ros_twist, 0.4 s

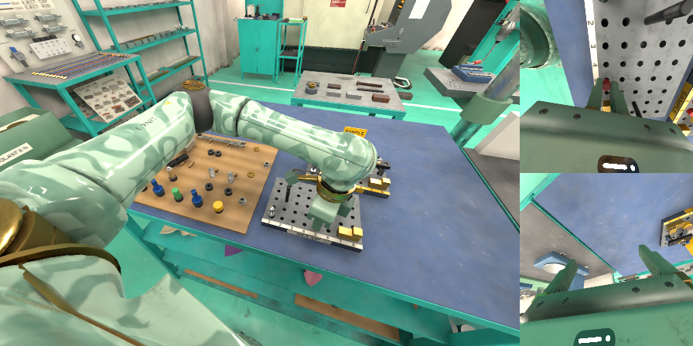R 533 -305 1059, 48 0 -87, 0 100 1, 110. L 437 52 909, 0 0 -100, 100 1 0, 15. Base. Camera 156 44 1324, 59 38 -71, 54 -84 0

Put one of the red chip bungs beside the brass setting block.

right_twist: {linear: {x: 0.000, y: 0.000, z: 0.000}, angular: {x: 0.00, y: 0.00, z: 0.00}}
right_gripper: {position: 0.110}
left_twist: {linear: {x: 0.002, y: 0.001, z: -0.017}, angular: {x: 0.00, y: 0.00, z: 0.00}}
left_gripper: {position: 0.000}
cmd_vel: {linear: {x: 0.000, y: 0.000}, angular: {z: 0.000}}
